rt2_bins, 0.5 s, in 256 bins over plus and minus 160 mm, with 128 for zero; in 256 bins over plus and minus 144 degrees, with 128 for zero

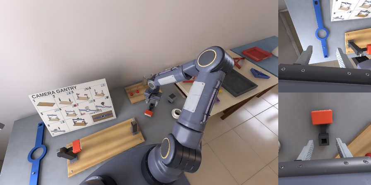R 423 -301 64, -1 0 -100, 74 67 0, 58. L 439 440 323, 0 0 -100, -27 -96 0, 62. Base. Camera 42 -31 759, 57 -25 -78, -41 -91 0

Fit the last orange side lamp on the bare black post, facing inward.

0 129 122 120 128 128 127 121 128 128 128 128 128 128 112 128 128 128
